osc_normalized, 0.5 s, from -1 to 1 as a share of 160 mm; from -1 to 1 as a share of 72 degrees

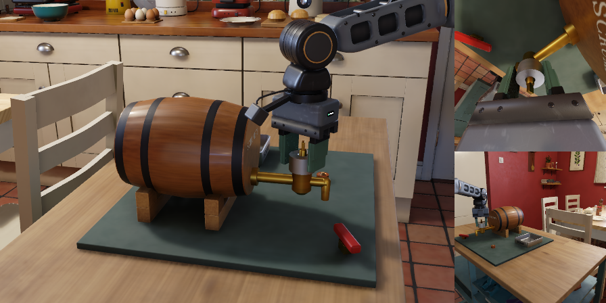R 547 250 118, 0 1 -100, 83 -56 0, 44. Camera 531 1060 438, 16 -92 -36, -99 -17 -1

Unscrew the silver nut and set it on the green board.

[0.000, 0.001, 0.002, -0.003, -0.008, 0.739, -0.14]
